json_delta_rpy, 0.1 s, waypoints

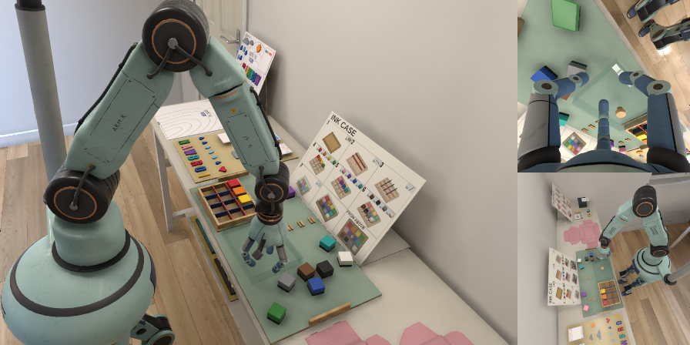R 339 -149 95, 0 1 -100, -29 96 1, 51, tips 0 -33 147, 29 17 147, -29 17 146. Base. Camera 12 -705 836, 38 71 -59, 90 -44 4

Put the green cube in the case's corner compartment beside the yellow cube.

{"arm": {"position": {"x": -20.8, "y": -84.4, "z": -20.3}, "rotation": {"roll": -0.6, "pitch": -0.1, "yaw": -2.3}, "thumb": {"thumb_x": 0.0, "thumb_y": -0.5, "thumb_z": 0.0}, "index": {"index_x": -0.3, "index_y": -0.4, "index_z": 0.1}, "middle": {"middle_x": -1.0, "middle_y": 0.5, "middle_z": 0.7}}, "base": {"forward": 0.4, "left": 0.1, "turn_left": 0.0}}
